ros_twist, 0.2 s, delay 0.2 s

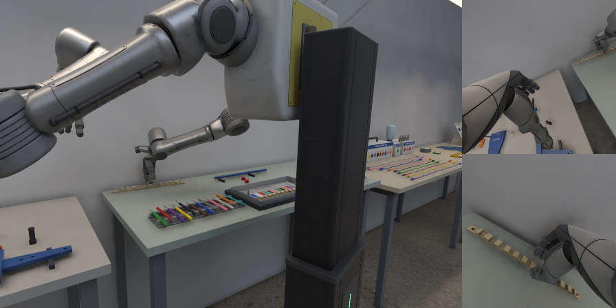R 773 -82 894, 0 0 -100, 94 -35 0, 27, tips 15 29 134, 25 73 135, 6 73 135, -11 73 131. L 501 338 1174, 0 0 -100, -100 0 0, 104, tips 9 10 133, 25 -112 135, 6 -113 135, -11 -113 131. Base. Camera -341 658 1261, 63 -75 -18, -77 -64 2

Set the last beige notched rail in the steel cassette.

right_twist: {linear: {x: -0.003, y: -0.006, z: -0.066}, angular: {x: 0.00, y: 0.00, z: 0.00}}
right_gripper: {position: 0.028}
right_thumb: {thumb_x: 0.000, thumb_y: 0.000, thumb_z: 0.000}
right_index: {index_x: 0.000, index_y: 0.000, index_z: 0.000}
right_middle: {middle_x: 0.000, middle_y: 0.000, middle_z: 0.000}
right_ring: {ring_x: 0.000, ring_y: 0.000, ring_z: 0.000}
left_twist: {linear: {x: 0.000, y: 0.000, z: 0.000}, angular: {x: 0.00, y: 0.00, z: 0.00}}
left_gripper: {position: 0.104}
left_thumb: {thumb_x: 0.000, thumb_y: 0.000, thumb_z: 0.000}
left_index: {index_x: 0.000, index_y: 0.000, index_z: 0.000}
left_middle: {middle_x: 0.000, middle_y: 0.000, middle_z: 0.000}
left_ring: {ring_x: 0.000, ring_y: 0.000, ring_z: 0.000}
cmd_vel: {linear: {x: 0.000, y: 0.000}, angular: {z: 0.00}}
